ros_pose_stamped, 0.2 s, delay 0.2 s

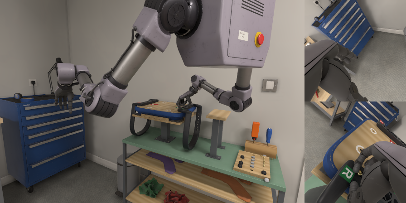R 487 -307 1011, -5 2 -100, 84 54 -3, 8, tips 15 30 109, 22 63 109, 5 43 74, -11 40 66, -27 37 59. L 592 425 1066, 0 0 -100, -100 0 0, 96, tips 15 12 123, 26 -105 124, 5 -106 125, -16 -106 122, -40 -102 103. Base. Camera -365 529 1263, 82 -54 -17, -55 -84 2
right_pose: {position: {x: 0.4868, y: -0.3067, z: 1.0111}, orientation: {x: -0.480, y: -0.877, z: 0.003, w: 0.027}}
right_gripper: {position: 0.0084}
right_thumb: {thumb_x: 0.0152, thumb_y: 0.0297, thumb_z: 0.1086}
right_index: {index_x: 0.0223, index_y: 0.0630, index_z: 0.1094}
right_middle: {middle_x: 0.0050, middle_y: 0.0433, middle_z: 0.0738}
right_ring: {ring_x: -0.0113, ring_y: 0.0401, ring_z: 0.0658}
right_little: {little_x: -0.0270, little_y: 0.0373, little_z: 0.0593}
left_pose: {position: {x: 0.5922, y: 0.4250, z: 1.0660}, orientation: {x: -0.707, y: 0.707, z: 0.000, w: 0.000}}
left_gripper: {position: 0.0960}
left_thumb: {thumb_x: 0.0150, thumb_y: 0.0120, thumb_z: 0.1231}
left_index: {index_x: 0.0259, index_y: -0.1054, index_z: 0.1244}
left_middle: {middle_x: 0.0050, middle_y: -0.1062, middle_z: 0.1253}
left_ring: {ring_x: -0.0161, ring_y: -0.1064, ring_z: 0.1217}
left_little: {little_x: -0.0397, little_y: -0.1020, little_z: 0.1032}
base: {forward: 0.0000, left: 0.0000, turn_left: 0.000}

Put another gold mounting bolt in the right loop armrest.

right_pose: {position: {x: 0.4912, y: -0.3125, z: 1.0111}, orientation: {x: -0.480, y: -0.877, z: 0.003, w: 0.027}}
right_thumb: {thumb_x: 0.0152, thumb_y: 0.0298, thumb_z: 0.1086}
right_index: {index_x: 0.0218, index_y: 0.0632, index_z: 0.1096}
right_middle: {middle_x: 0.0050, middle_y: 0.0433, middle_z: 0.0737}
right_ring: {ring_x: -0.0115, ring_y: 0.0399, ring_z: 0.0654}
right_little: {little_x: -0.0272, little_y: 0.0373, little_z: 0.0594}
left_pose: {position: {x: 0.5922, y: 0.4249, z: 1.0656}, orientation: {x: -0.707, y: 0.707, z: 0.000, w: 0.000}}
base: {forward: -0.0001, left: 0.0000, turn_left: 0.000}
